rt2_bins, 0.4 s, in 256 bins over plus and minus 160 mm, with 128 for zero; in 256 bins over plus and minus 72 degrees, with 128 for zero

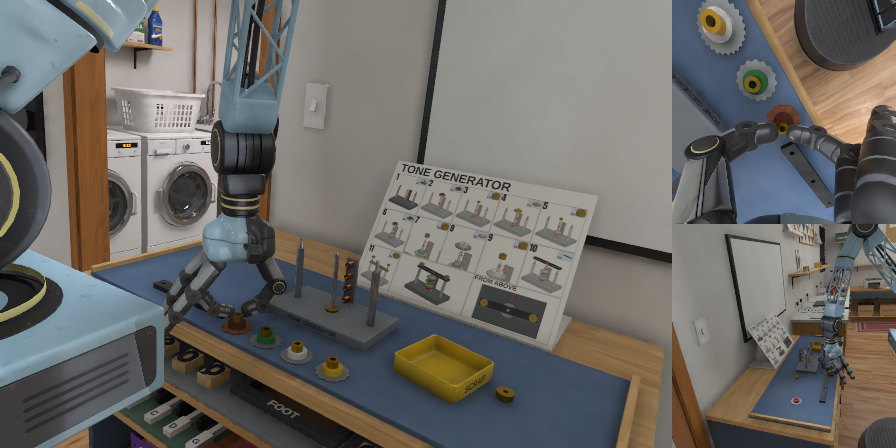R 486 74 34, 1 -1 -100, -80 61 -1, 9, tips 0 -19 158, 30 116 165, 0 13 160, -30 110 168. Camera -99 -438 411, 84 48 -26, 52 -85 9

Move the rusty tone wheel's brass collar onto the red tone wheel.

0 140 146 145 128 128 128 255 128 130 127 128 125 130 128 126 127 128 123 131
